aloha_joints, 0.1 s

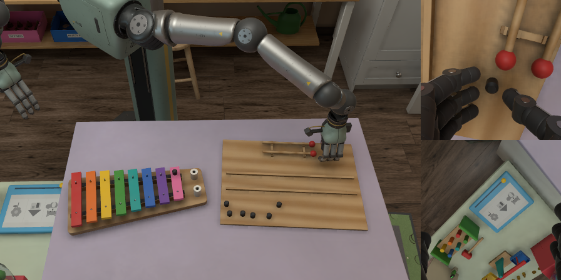R joints 131 3 -110 92 -71 41 88, 483 40 204, 0 0 -100, 0 100 0, 126, tips 0 -75 145, 23 74 147, 0 74 147, -23 74 147. L joints 50 117 -110 44 -52 52 78, -82 874 43, 3 2 -100, -71 -70 -4, 24, tips 0 22 145, 23 -20 147, 0 -20 147, -23 -20 146. Torso joints 590. Base. Camera 845 1113 1210, -49 -38 -79, -63 78 1
[0.867, 2.038, -1.922, 0.772, -0.911, 0.909, 1.361, 0.19, 0.000, 0.022, 0.145, 0.023, -0.020, 0.147, 0.000, -0.020, 0.147, -0.023, -0.020, 0.146, 2.289, 0.050, -1.923, 1.598, -1.238, 0.710, 1.540, 1.00, 0.000, -0.075, 0.145, 0.023, 0.074, 0.147, 0.000, 0.074, 0.147, -0.023, 0.074, 0.147, 0.590, 0.000, 0.000, 0.000]

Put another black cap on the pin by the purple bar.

[0.905, 2.029, -1.951, 0.774, -0.898, 0.888, 1.368, 0.20, 0.000, 0.022, 0.145, 0.023, -0.020, 0.147, 0.000, -0.020, 0.147, -0.023, -0.020, 0.146, 2.289, 0.051, -1.924, 1.599, -1.238, 0.709, 1.540, 1.00, 0.000, -0.075, 0.145, 0.023, 0.074, 0.147, 0.000, 0.074, 0.147, -0.023, 0.074, 0.147, 0.590, 0.000, 0.000, 0.000]
